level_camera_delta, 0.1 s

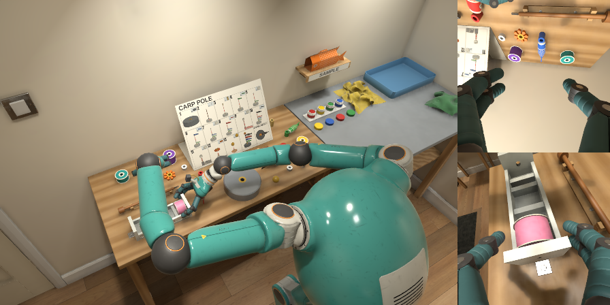R -180 1101 747, -69 64 -32, -33 12 94, 84, tips 0 -49 145, 12 47 147, -12 57 147. L -274 925 792, -18 76 62, -91 11 -40, 81, tips 0 50 146, 12 -48 147, -12 -48 147. Base. Camera 1151, 0 73 68, 100 0 0

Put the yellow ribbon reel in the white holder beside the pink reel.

R515477510501500500501i500501501m500500500 L500500500500500500501t500500500i500500500m500500500
